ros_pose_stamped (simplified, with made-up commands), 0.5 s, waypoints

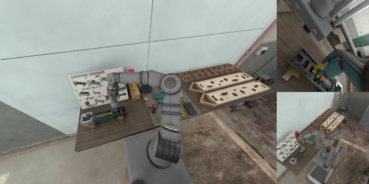R 369 209 127, 18 21 -96, -98 12 -16, 7, tips 14 26 104, 13 54 105, 6 38 52. Base. Camera 15 138 677, 63 -17 -76, -27 -96 0
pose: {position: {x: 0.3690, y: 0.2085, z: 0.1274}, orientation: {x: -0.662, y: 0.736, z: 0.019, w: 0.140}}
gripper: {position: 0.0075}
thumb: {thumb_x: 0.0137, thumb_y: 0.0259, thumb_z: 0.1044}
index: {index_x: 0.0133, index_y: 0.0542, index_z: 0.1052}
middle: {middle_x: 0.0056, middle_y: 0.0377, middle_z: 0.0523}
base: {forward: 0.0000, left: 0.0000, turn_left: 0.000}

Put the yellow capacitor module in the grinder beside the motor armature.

pose: {position: {x: 0.3694, y: 0.2141, z: 0.1065}, orientation: {x: -0.708, y: 0.690, z: 0.028, w: 0.146}}
gripper: {position: 0.0000}
thumb: {thumb_x: 0.0150, thumb_y: 0.0381, thumb_z: 0.1005}
index: {index_x: 0.0150, index_y: 0.0416, index_z: 0.1012}
middle: {middle_x: 0.0056, middle_y: 0.0377, middle_z: 0.0522}
base: {forward: -0.0001, left: 0.0000, turn_left: 0.000}
